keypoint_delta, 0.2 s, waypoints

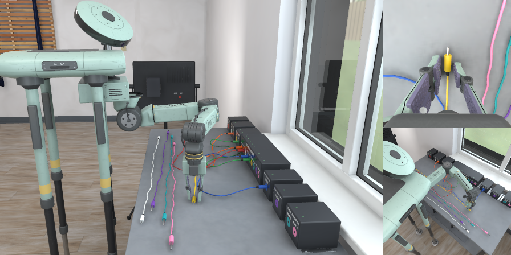R 9 578 1062, 0 100 0, -100 0 4, 23. Base. Camera 597, 0 29 96, 100 0 0

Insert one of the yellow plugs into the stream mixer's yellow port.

R500499500478501501523501499 B500500500
